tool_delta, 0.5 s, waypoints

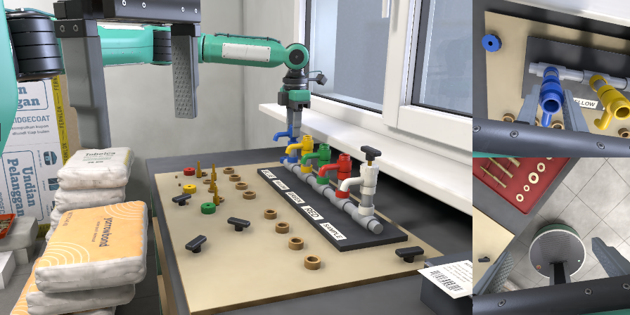R -74 59 327, 0 100 0, -41 0 -91, 110. L 159 256 1129, -1 100 -1, 27 0 -96, 30. Base. Camera 403, 0 28 96, 100 2 0

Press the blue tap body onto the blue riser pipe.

R499502500500500500500 L499500532500500500490
